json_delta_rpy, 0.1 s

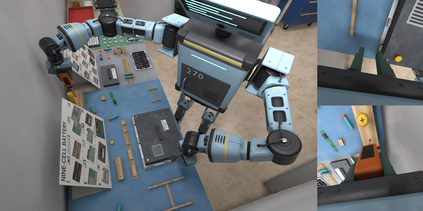R 447 -660 242, -2 -3 -100, 77 -63 0, 42. L 421 109 101, 0 -1 -100, -63 -78 1, 28. Base. Camera 776 146 988, -51 -30 -81, -56 83 5

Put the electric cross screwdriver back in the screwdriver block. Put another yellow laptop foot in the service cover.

{"right": {"position": {"x": 0.1, "y": -0.1, "z": -2.7}, "grip": 0.27}}
